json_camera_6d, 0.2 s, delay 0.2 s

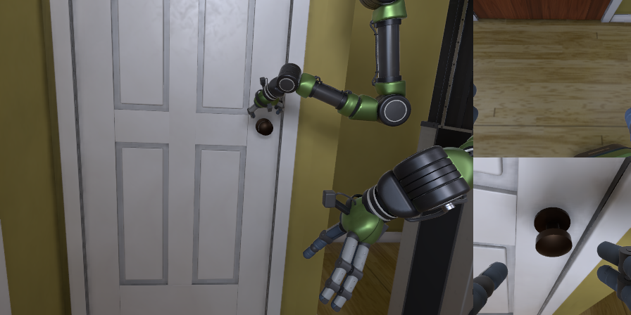R 111 -176 1301, 4 29 96, 97 -26 3, 80, tips 0 -49 146, 12 48 147, -12 48 147. L 144 197 577, -58 80 14, -3 -19 98, 126, tips 0 75 145, 12 -74 147, -12 -74 147. Camera 1262, 5 -97 -23
{"right": {"position": [0.111, -0.176, 1.301], "rotation": [-0.254, -0.923, 0.288, 0.966, -0.255, 0.033], "gripper": 0.080, "thumb": [0.000, -0.049, 0.146], "index": [0.012, 0.048, 0.147], "middle": [-0.012, 0.048, 0.147]}, "left": {"position": [0.144, 0.197, 0.577], "rotation": [-0.817, -0.563, -0.129, -0.025, -0.189, 0.982], "gripper": 0.126, "thumb": [0.000, 0.075, 0.145], "index": [0.012, -0.074, 0.147], "middle": [-0.012, -0.074, 0.147]}}

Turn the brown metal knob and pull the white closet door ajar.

{"right": {"position": [0.118, -0.140, 1.370], "rotation": [-0.248, -0.923, 0.296, 0.968, -0.248, 0.038], "gripper": 0.080, "thumb": [0.000, -0.050, 0.146], "index": [0.012, 0.048, 0.147], "middle": [-0.012, 0.048, 0.147]}, "left": {"position": [0.144, 0.197, 0.577], "rotation": [-0.816, -0.563, -0.129, -0.026, -0.189, 0.982], "gripper": 0.126, "thumb": [0.000, 0.075, 0.145], "index": [0.012, -0.074, 0.147], "middle": [-0.012, -0.074, 0.147]}}
